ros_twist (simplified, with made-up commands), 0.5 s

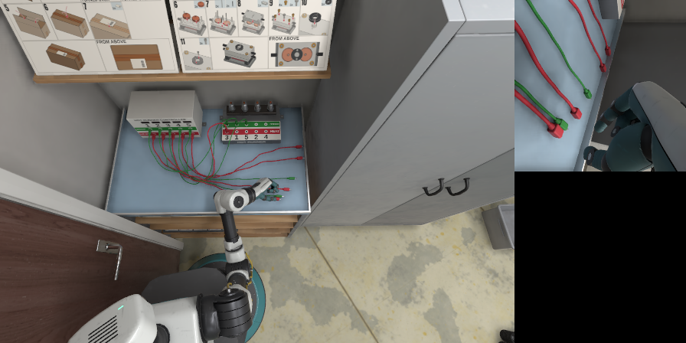R 394 -396 970, -34 -66 -67, 89 -46 0, 10, tips 16 29 125, 15 65 125, 6 43 74, -10 40 66, -22 39 60. Base. Camera 99 -282 2094, 34 -5 -94, -19 -98 -1

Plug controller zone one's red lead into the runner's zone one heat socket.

twist: {linear: {x: -0.017, y: -0.024, z: -0.025}, angular: {x: 0.00, y: 0.00, z: 0.00}}
gripper: {position: 0.009}
thumb: {thumb_x: 0.000, thumb_y: 0.000, thumb_z: 0.000}
index: {index_x: 0.000, index_y: 0.000, index_z: 0.000}
middle: {middle_x: 0.000, middle_y: 0.000, middle_z: 0.000}
ring: {ring_x: 0.000, ring_y: 0.000, ring_z: 0.000}
little: {little_x: 0.000, little_y: 0.000, little_z: 0.000}
cmd_vel: {linear: {x: 0.000, y: 0.000}, angular: {z: 0.000}}
